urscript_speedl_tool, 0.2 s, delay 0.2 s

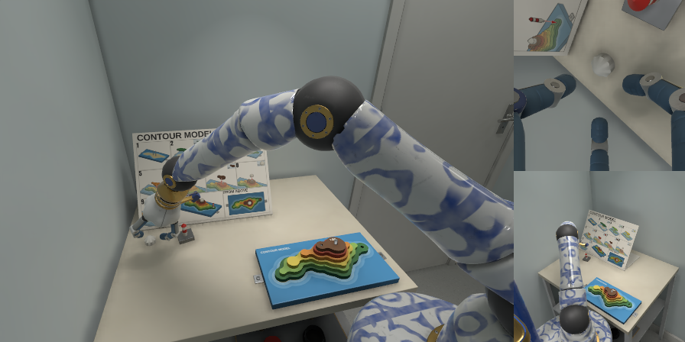R -278 457 543, -48 83 29, 15 40 -90, 50, tips 0 -33 147, 28 17 147, -28 16 147. Base. Camera 529, 0 46 89, 100 -1 0

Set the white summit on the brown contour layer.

speedl(in_tool([-0.008, 0.003, 0.008, 0.02, -0.03, -0.02]), a=5)
rq_move(166)
set_thumb([0.000, 0.000, 0.000])
set_index([0.000, 0.000, 0.000])
set_middle([0.000, 0.000, 0.000])
set_base([0.000, 0.000, 0.00])
